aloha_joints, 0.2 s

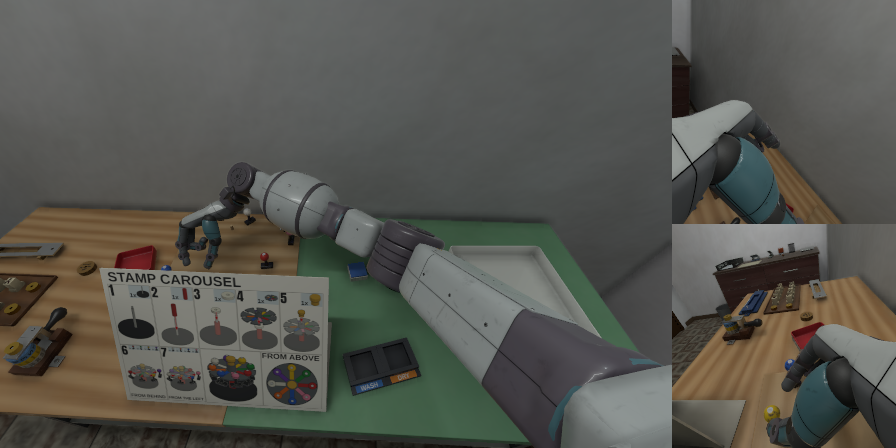R joints 77 4 -62 56 99 -70 -16, 695 240 94, -62 25 -74, 41 91 -4, 23, tips 21 28 153, 22 89 155, 9 54 92. L joints 29 61 42 127 70 -94 82, 536 505 559, 54 -55 -64, -69 -72 5, 83, tips 21 14 152, 22 -126 154, 8 -54 93. Torso joints 506. Base. Head -13 45. Camera 178 -18 678, 69 -16 -71, -22 -97 0
[0.514, 1.071, 0.729, 2.223, 1.216, -1.643, 1.427, 0.70, 0.021, 0.014, 0.152, 0.022, -0.126, 0.154, 0.008, -0.054, 0.093, 1.345, 0.074, -1.088, 0.984, 1.729, -1.225, -0.271, 0.19, 0.021, 0.028, 0.153, 0.022, 0.089, 0.155, 0.009, 0.054, 0.092, 0.506, 0.000, 0.000, 0.000, -0.226, 0.786]

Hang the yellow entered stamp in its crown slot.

[0.514, 1.071, 0.729, 2.223, 1.216, -1.643, 1.426, 0.70, 0.021, 0.013, 0.152, 0.022, -0.130, 0.153, 0.008, -0.054, 0.093, 1.318, 0.075, -1.095, 1.004, 1.713, -1.204, -0.267, 0.14, 0.022, 0.032, 0.153, 0.023, 0.083, 0.155, 0.008, 0.054, 0.092, 0.506, 0.000, 0.000, 0.000, -0.225, 0.786]
